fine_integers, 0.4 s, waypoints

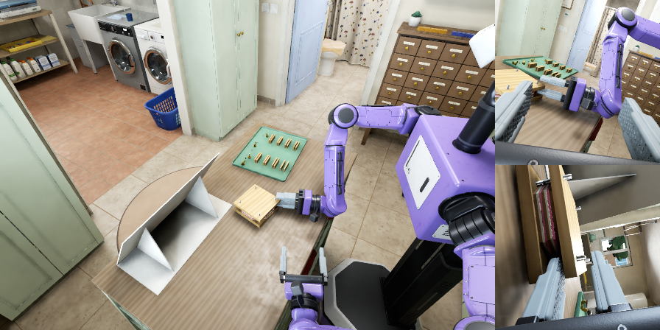R 556 3 52, 100 2 -3, 3 -2 100, 31. L 468 285 163, 8 -100 6, -99 -7 13, 94. Base. Camera 542 710 868, 14 -73 -67, -98 -19 -1
55596,329,5236,12416,12354,12273,3081,46764,28490,16262,12701,-10291,11974,9400,0,0,0

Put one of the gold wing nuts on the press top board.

52556,247,6236,12409,12349,12275,3081,46781,28490,16254,12703,-10295,11973,9400,-18,9,-4
